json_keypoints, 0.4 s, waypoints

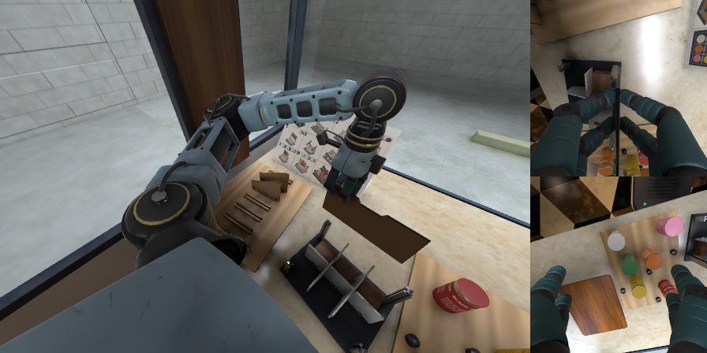R 343 -329 333, 0 0 -100, 0 100 0, 112, tips 19 -66 131, 19 66 131, -19 66 131, -19 -66 131. L 403 183 243, 0 -5 -100, 99 10 0, 0, tips 19 6 130, 19 -8 131, -19 -8 131, -19 6 131. Base. Head 55 45. Camera 99 66 567, 40 58 -71, 82 -57 0
{"right": {"points": [343.1, -329.0, 453.3, 342.8, -394.9, 333.3, 342.8, -263.2, 333.3], "thumb": [18.6, -65.9, 131.2], "index": [18.6, 65.7, 131.2], "middle": [-18.6, 65.7, 131.2], "ring": [-18.6, -65.7, 131.2]}, "left": {"points": [402.0, 189.5, 363.2, 412.5, 184.5, 243.3, 392.6, 182.5, 243.3], "thumb": [18.5, 6.1, 130.1], "index": [18.6, -7.5, 130.9], "middle": [-18.6, -7.5, 130.9], "ring": [-18.6, 6.2, 130.8]}, "base": [0.0, 0.0, 0.000], "head": [0.961, 0.786]}

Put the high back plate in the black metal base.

{"right": {"points": [342.9, -329.5, 453.3, 342.7, -395.2, 333.3, 342.6, -263.5, 333.4]}, "left": {"points": [396.0, 150.1, 343.9, 406.3, 142.4, 224.1, 386.3, 140.9, 224.2], "thumb": [18.5, -11.6, 119.8], "index": [18.6, 21.5, 110.9], "middle": [-18.6, 21.5, 110.9], "ring": [-18.6, -21.9, 111.5]}, "base": [0.0, -0.1, 0.000]}
